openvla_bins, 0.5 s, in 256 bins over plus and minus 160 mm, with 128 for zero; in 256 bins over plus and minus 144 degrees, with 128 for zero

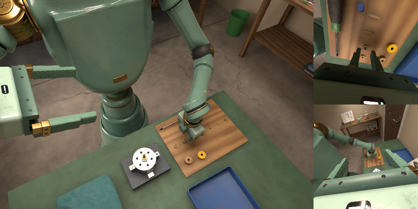R -147 -21 363, 79 -14 60, 49 73 -47, 110. L 130 129 823, 0 57 82, 51 71 -49, 30. Base. Camera 820, 0 -57 -82

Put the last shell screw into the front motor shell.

128 128 128 128 128 128 255 128 134 137 128 128 128 69 128 128 128
